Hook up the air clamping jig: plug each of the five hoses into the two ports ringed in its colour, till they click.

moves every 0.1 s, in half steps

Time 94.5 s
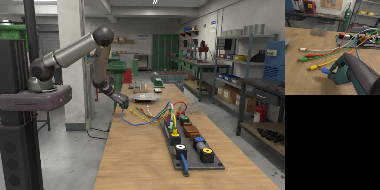C513 R471598589516588545595499469000t516537625i516557626m507543569r490541561l479540555e451487512

R532436387471476506500t500506498i501494498m500501498l500500499
R533440383469476505500
R533444383469476505500e391402468
R534446381469476505500e394414485
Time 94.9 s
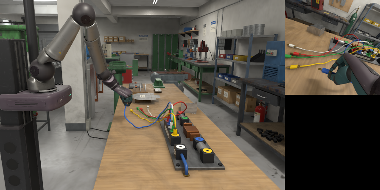C513 R477586565506596527599498485000t516537625i516556625m507544567r490541559l479541554e432467503

R536450382468476502500e403430498
R539454381469476501500e414442513
R539460381468476498500
R540464379468478498500
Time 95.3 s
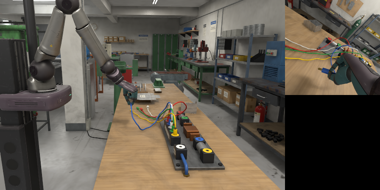C513 R484578543502600509600498500000t516537625i516556625m507544567r490541559l479541554e416455503

R540468377468478498500t500508498i501493498
R540468377467478495500i501492498m500500499r500501499l500500499
R540470377468476494500t500510497i501491497m500500498r500501498
R538472378468476494500t501511496i502490496m500500497l500501498
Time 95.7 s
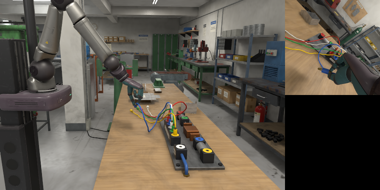C513 R492573521505599489599497515000t515537625i516556626m507544566r490542559l478541553e411452507

R539472377469478492500t501513496i502488496r500501498
R539470377469478492500
R537472376469478490500r499501498
R539472377470478488500m500501499l500500499
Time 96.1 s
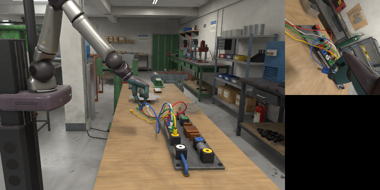C513 R500568499513595472595496529000t516537625i516556626m507544564r490543557l478541552e409452502

R542476378471478486500
R551476383471478486500
R566484394471478486500
R585494410472478484500
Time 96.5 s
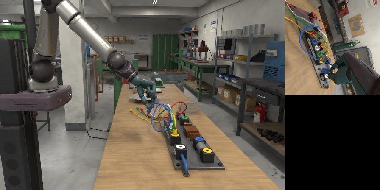C513 R508564479523588459591495541000t516537625i516556626m507545563r489543556l478541551e409457487

R603506436473478483500
R615516459474478481500e558582424
R620526484474478481500e567592432
R623532501475478479500e572602441
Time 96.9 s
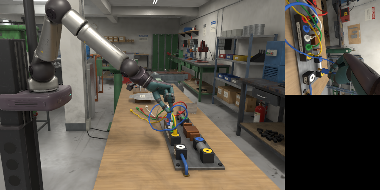C513 R531566467540576449583495556000t516537625i516556626m507545563r489543556l478541551e419471474

R625536511475478479500
R624538514475478477500
R607546513479480479500
R584556513484484482500
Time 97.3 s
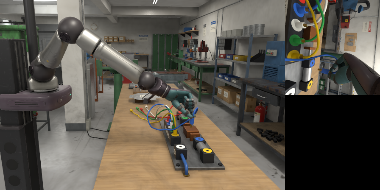C513 R553572468555562445574494567000t516537625i516556626m507545563r489543556l478541551e432490467

R549558508490490489500
R521552508
R504532506t501512496i502489496
R498516504t500508498i501493498
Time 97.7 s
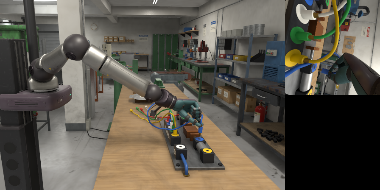C513 R560581469560557444571494570000t516537625i516556626m507545563r489543556l478541551e437503464

R499502502501498498500t500507498i501494498m500499502r500499502l501500501
R497498501m500499503l501499502
Rr500499503
Rm500500502l501499502
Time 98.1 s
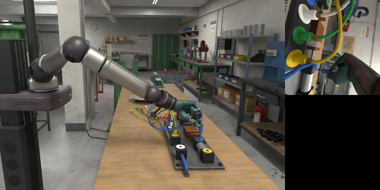C513 R560582469561557445570493571000t515537625i516556626m507544565r490542558l478541552e436505462

hold
hold
R498500504
R497500505
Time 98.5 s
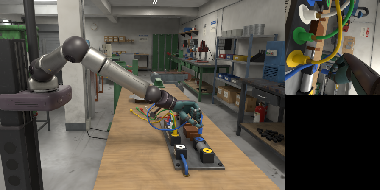C513 R560582469561557445570493571000t515537625i516556626m507544566r490542559l479540554e436505462

hold
hold
hold
R498500504503500499500
R498504504506500496500
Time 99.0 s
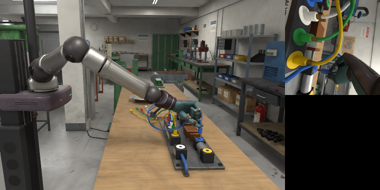C513 R560582470561557445570493571000t515537625i516556626m507544566r490542559l479540554e436505462

R498508504
R497510501
R497510501e497518492
R497512501e499520493
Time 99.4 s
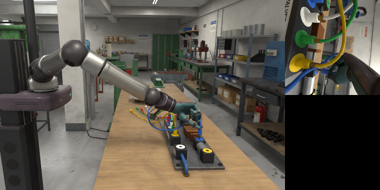C513 R560584471562557447570490571000t515537625i516556626m507545566r490542559l479540554e435509460

R496514498500496500500
R496516498500492500500
R495518497500488500500
R494520495500486500500t501508498i501493498
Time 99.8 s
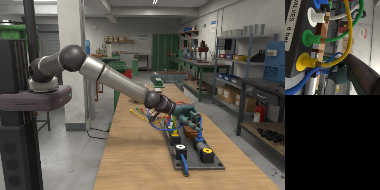C513 R560586470564557449567490574000t514537625i516557626m507545566r490542559l479540554e434514457

R494522495500484500500t502509497i502491497
R494524495502484501500i502490497m500500499r500500499l500501499
R493522492502486501500t502510497i502488496m500500498r500501498
R493528492499486502500t503511497i502487496m500500497l500501498
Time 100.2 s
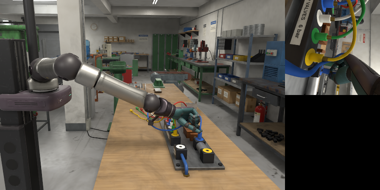C513 R559588470569557455561490579000t513538624i516557626m507545566r490542559l478541553e431522453

R493532492499484502500t503512496i502485495r500501498
R494536490501484503500
R494534488501488503500t503507498i502488496
R494532488501492503500i502488496m500500502r500499501l501500501
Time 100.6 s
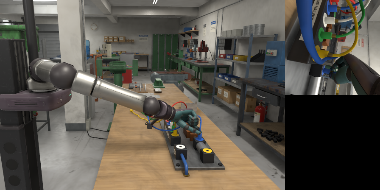C513 R559590469573556462553489584000t512541623i515560627m507545563r490543557l478541551e427530450

hold
hold
Rm499499502r500500502l500499502
hold
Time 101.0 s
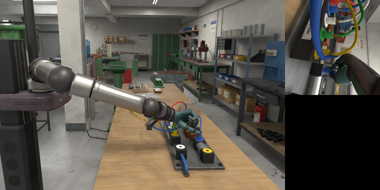C513 R559590469574556463551488585000t512543623i515562627m507544566r490542558l479541553e426532449

R498530495497500505500
hold
hold
R499512497
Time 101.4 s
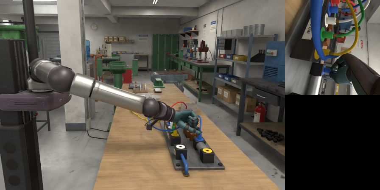C513 R559590469574556463551489585000t512543623i515563627m506544567r490542560l478540554e427532449

R498496499t503503499i502488497
R497492501t501501500i501496499
R495492502t499499500i500502500
R481486507t499497500i500504500
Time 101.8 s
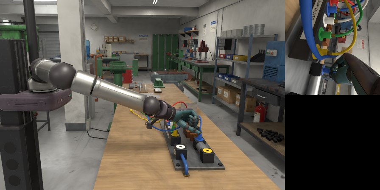C513 R559590469573557463551490585000t513542624i515563627m506544567r490542560l478540554e427528449

R468474516t499495500i499506500
R458444522504502506500t501488501i499507499m500500502r500499503l500500502
R459412525507506512500t502489501i500503499m500500505r500498503l501498503
R471384519512510521500i500500499m500500505r500499504
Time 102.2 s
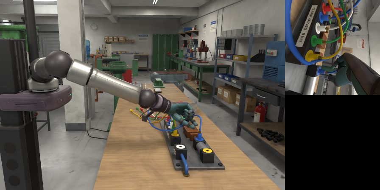C513 R553581472571560463553490584010t513532624i515569626m506543569r490541562l478540556e424514449

R482370516515512525500t501498500i500496499m500500505r500499503l501499503
R486362520516514527500t501500500m500500502r500500502
R480364533516516527500i500496500m500500502r500500502
R467384560518516526500i500498500l500501501
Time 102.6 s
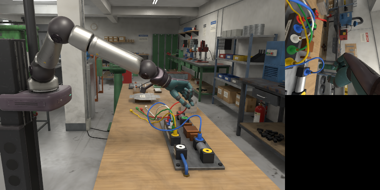C513 R550562475559572464559491580010t514529624i515566625m506543573r490540565l479539559e424484465

R454410582519516525500
R445444602519516525500
R441472611519516525500
R438492617521516526500
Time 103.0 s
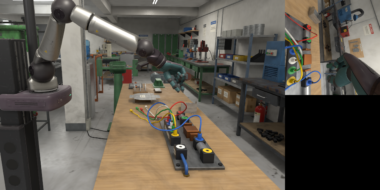C513 R540547492542585469569492572009t515529624i515565625m506543574r490540566l479539559e421466483

R436502616522514524500
R436506616522514524500
R440510618523516522500e489466579
R443516619523516522500e495474575
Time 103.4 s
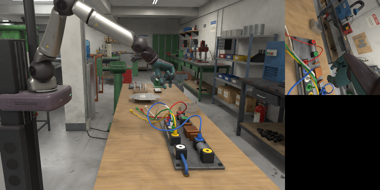C513 R528548514526594478577494564009t515529624i515565625m506543574r490540566l479539559e418458498

R450524620525516523500e502484565
R455532618525516521500e509492555
R460540618525516521500
R465548616526516519500
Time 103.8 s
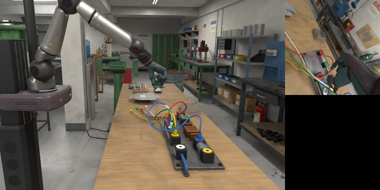C513 R519554536511599491583495555009t515529624i515565625m506543574r490540566l479539559e419456509

R469554616527516517500
R475558614527516517500
R476560615527516517500
R477560613526516515500
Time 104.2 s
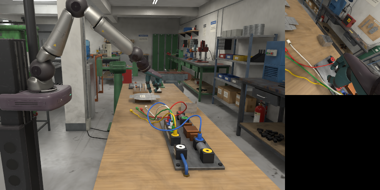C513 R514564557500600507589497546009t515529624i515565625m506543574r490540566l479539559e425459515

R476560615529516514500
R475560614529516514500
R475562612529516514500
R475562612530516512500
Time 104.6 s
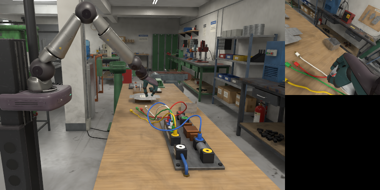C513 R510575579492597524593498536009t515530624i515565625m506543574r490540566l479539559e434466520

R475562612530518512500
R475560612531518510500
R474562611531516510500
R476568602530516507500
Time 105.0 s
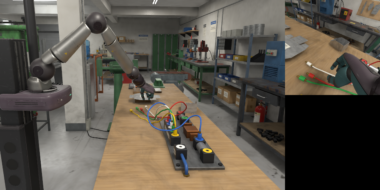C513 R505587600489590542597500526009t515530624i515565625m506543574r490541566l479539559e445477522

R479570585526514506500
R486566553518510504500
R492554525
R497534505
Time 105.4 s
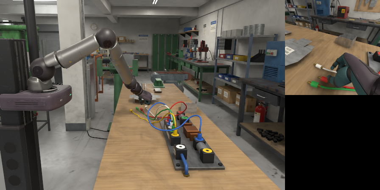C513 R503599612489584553598500519009t515530624i515565625m506543574r490540566l479539559e455494520

hold
hold
hold
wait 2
R497498496
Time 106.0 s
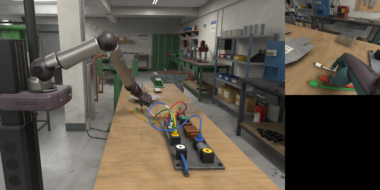C513 R503601613489584554598500519009t515530624i515565625m506543574r490540566l479539559e456496520

R498498495
hold
hold
hold
R496506498
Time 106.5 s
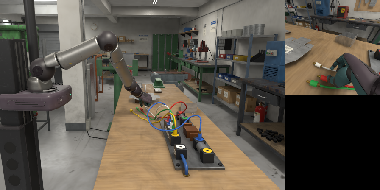C513 R503601612489584554598500519009t515530624i515565625m506543574r490540566l479539559e456496520

R495514497
R495522497
R495524497
R495522497
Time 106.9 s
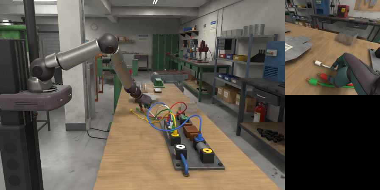C513 R502604612489584554598500519009t515530624i515565625m506543574r490540566l479539559e458500519

R491516496
R486514496
R485512495e506520487
R485512495
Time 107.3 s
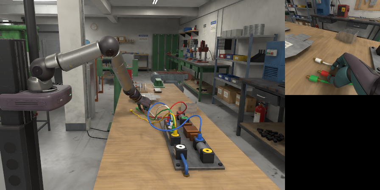C513 R501607612489584554598500519009t515530624i515565625m506543574r490540566l479539559e459503518

R485508495
hold
hold
hold
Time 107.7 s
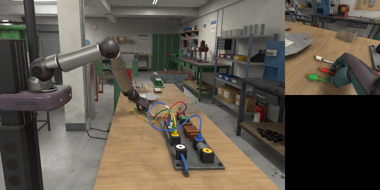C513 R499608611489584554598500519009t515530624i515565625m506543574r490540566l479539559e459504516

Rt500504500i500495500
R498500499
Rt500504500i501494500
R499500497t500504500i501494500
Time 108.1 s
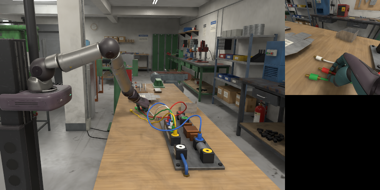C513 R499609611489584554598500519004t515533624i516560626m506543574r490540566l479539559e459504516

R499500497t500504500i501494500
Rt500505500i501494500
Rt499501500i500496500
Rt500507498i501492498m500500499
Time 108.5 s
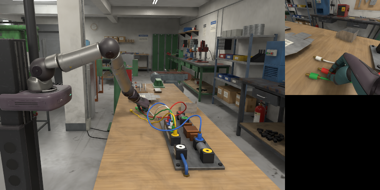C513 R499609611489584554598500519000t516535625i516556627m506543574r490540566l479539559e459504516

Rt500512496i502487495m500500497r500500497l500500497
Rt500515495i502485494
Rm500500497r500500497l501500497
Rm500500497r500500497l501501498
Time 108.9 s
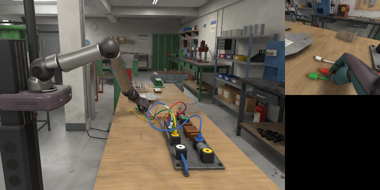C513 R499609611489584554598500519000t516536625i516554626m506543571r490540563l479539557e459505516

Rm500500497l501501498
Rm500500497r500500497l500500498
Rm500500497r500500497l500500498
hold
Rm500500497r500501497l500501498
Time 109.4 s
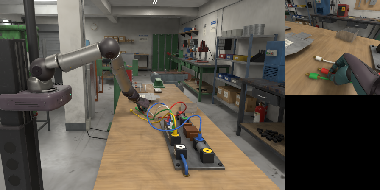C513 R499609611489584554598500519000t516536625i516554626m506544566r490541558l479540553e459505516

hold
R498496499
R498482499m500501498r499501499l500501499
R501464498496500498500t500512497i502488496
R510444494485496495500t500509498i502491497m500501499r500502499
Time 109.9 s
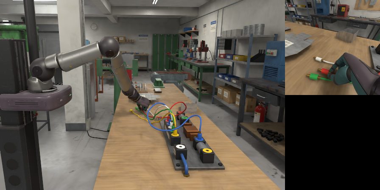C513 R499606611489584553598500519000t516536625i516554626m506544563r490542556l478542551e458502517

R523436489473490492500t500507498i502492498m500500501r500501501l501500501
R540438481465486490500t500508497m500500502r500500502l501499502
R552444478461486488500t500509497i501490496
R559450475459486487500t500509498i501491497
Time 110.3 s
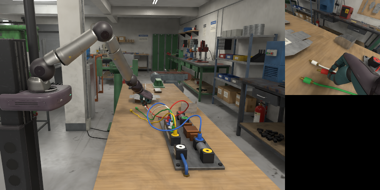C513 R505597608491593536596499526000t516536625i517554626m506545565r490542558l479541553e447483536

R560450475460486486500t500510497i501490496
R561452474459486483500t501511497i502488496r500500499l500500499
R560454471459488483500t501512497i502487496m500500499r500501498
R558456470460488481500t501513496i502486495l500501498
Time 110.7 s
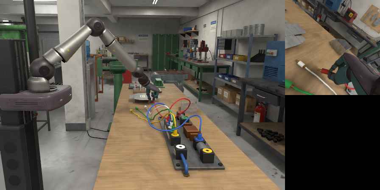C513 R516589603498599512594498535000t515536625i517555626m506545565r490542557l478541552e434478559

R558458470460488481500t501514495i502485494m500500498
R557460467459486478500t501515495i502485494
R557462467459486478500t501513496i502486495r500500499
R556464467461486479500t501512497i502487496
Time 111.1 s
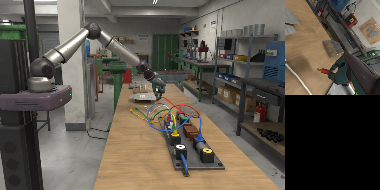C513 R528582597510599487590496544000t515537625i516555626m506545563r490543556l478542551e427482572

R555466464462488478500t501513496i502485495
R554470461463488476500t501512496i502486495
R552472456463488476500t501514496i502485495
R549476452465486477500t501513496i502487495
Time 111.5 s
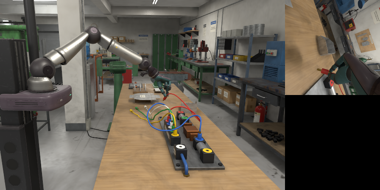C513 R538577590525591467586495552000t515537625i516555626m506545563r490543556l478542551e426488578

R547480447465488475500t501511497i502488496
R544486444466488473500t501513496i502486496
R540492439465488472500t501509497i502490497r500500501
R537496436465488470500m500500502l501499501
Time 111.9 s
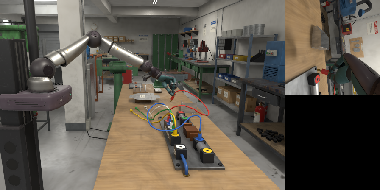C513 R547574581540579453581494558000t515536625i516554626m506545563r490543556l478542551e426494581

R534504432467488471500r500499502l501499502
R532518438471488473500m500500503r500499502
R526534446474490476500
R516544466484494483500r500500501l500500501
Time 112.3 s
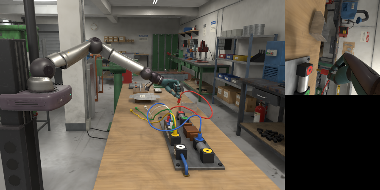C513 R555576569557558442575493566000t515535625i517552626m506545566r490542558l479541553e427504586

R506544483491496491500
R501530494
R497514496
hold
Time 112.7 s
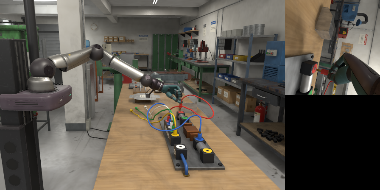C513 R556582567560554441573493568000t515535625i517552626m506545566r490542559l478541553e428513588

hold
hold
hold
hold
